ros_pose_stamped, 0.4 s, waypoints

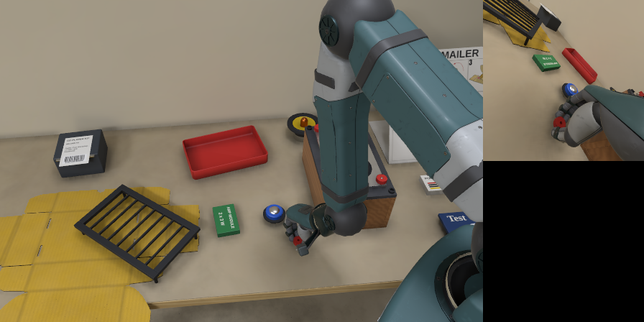R 419 -125 14, 0 0 -100, 93 -37 0, 16, tips 15 30 124, 24 61 125, 7 62 125. Base. Camera 110 386 839, 49 -53 -69, -75 -66 -3
pose: {position: {x: 0.4191, y: -0.1246, z: 0.0143}, orientation: {x: -0.827, y: -0.563, z: -0.001, w: 0.000}}
gripper: {position: 0.0160}
thumb: {thumb_x: 0.0146, thumb_y: 0.0303, thumb_z: 0.1239}
index: {index_x: 0.0238, index_y: 0.0610, index_z: 0.1251}
middle: {middle_x: 0.0065, middle_y: 0.0618, middle_z: 0.1248}
base: {forward: 0.0000, left: 0.0000, turn_left: 0.000}

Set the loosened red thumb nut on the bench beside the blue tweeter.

pose: {position: {x: 0.4185, y: -0.1254, z: 0.0122}, orientation: {x: -0.828, y: -0.561, z: 0.002, w: -0.002}}
gripper: {position: 0.0208}
thumb: {thumb_x: 0.0149, thumb_y: 0.0268, thumb_z: 0.1238}
index: {index_x: 0.0240, index_y: 0.0646, index_z: 0.1251}
middle: {middle_x: 0.0065, middle_y: 0.0649, middle_z: 0.1249}
